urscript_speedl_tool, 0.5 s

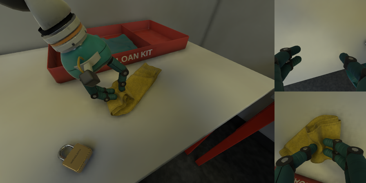R -57 209 215, 34 93 17, -84 38 -38, 11, tips 0 -15 146, 12 13 146, -12 13 146. L -371 59 20, -2 98 18, 99 -1 15, 78, tips 0 48 146, 12 -47 147, -12 -47 147. Base. Head -40 45. Camera 1046, 0 71 71, 100 0 0

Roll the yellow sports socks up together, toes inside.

speedl(in_tool([-0.001, -0.010, 0.002, 0.16, 0.00, 0.00]), a=5) # right
rq_move(205) # right
set_thumb([0.000, -0.008, 0.000]) # right
set_index([0.000, 0.010, 0.000]) # right
set_middle([0.000, 0.014, 0.000]) # right
speedl(in_tool([0.000, 0.000, 0.000, 0.00, 0.00, 0.00]), a=5) # left
rq_move(96) # left
set_thumb([0.000, 0.000, 0.000]) # left
set_index([0.000, 0.000, 0.000]) # left
set_middle([0.000, 0.000, 0.000]) # left
set_base([0.000, 0.000, 0.000])
set_head([0.00, 0.00])
